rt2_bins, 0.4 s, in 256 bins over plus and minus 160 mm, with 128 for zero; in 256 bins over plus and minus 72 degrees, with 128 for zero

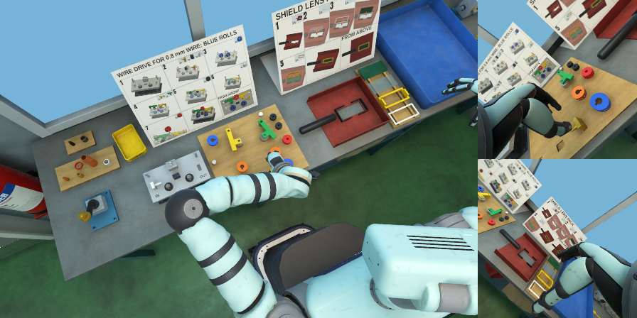R 321 -394 346, 0 0 -100, 100 0 0, 81, tips 13 -10 103, 18 89 104, 3 89 105. L 427 29 86, 0 0 -100, -100 0 0, 16, tips 12 -20 104, 13 -59 105, 6 -37 62. Base. Camera 243 240 966, 28 -13 -95, -42 -91 0

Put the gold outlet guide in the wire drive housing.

0 128 128 128 128 128 128 0 128 128 128 128 128 128 128 128 128 127 128 114 128 128 128 204 128 128 128 128 128 128 128 128 128 128 128 128
